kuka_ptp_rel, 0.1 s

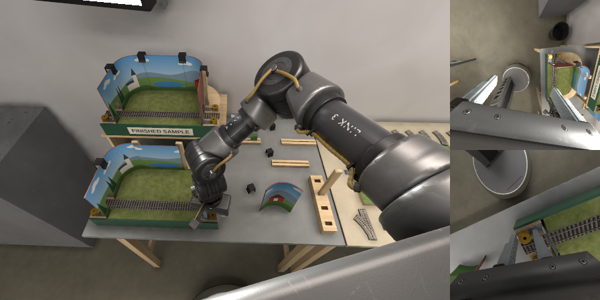R joints 85 -2 -129 101 -52 -12 -143, 394 -45 81, 0 0 -100, 44 90 0, 31. L joints 164 59 -134 135 -84 39 -150, 331 400 498, 0 -1 -100, 82 -57 0, 110. Torso joints 930. Base. Head -14 52. Camera 123 -18 769, 60 -15 -79, -24 -97 0

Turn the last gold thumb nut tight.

R: PTP_REL {A1 0.05, A2 -0.02, A3 -0.16, A4 0.09, A5 0.17, A6 -0.06, A7 -1.30}
R: GRIP(0.5)
L: PTP_REL {A1 -0.05, A2 -0.11, A3 0.06, A4 0.03, A5 0.10, A6 0.03, A7 0.15}
